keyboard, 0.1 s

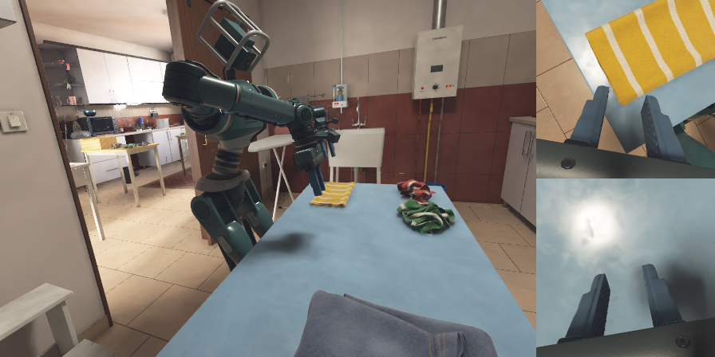R 128 231 718, 23 97 -9, -40 1 -92, 33. L 270 230 1226, 18 91 -38, -89 -2 -45, 33. Base. Camera 1172, -2 25 97, 100 8 0

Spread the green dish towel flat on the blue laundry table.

B -3 -14 -0.1
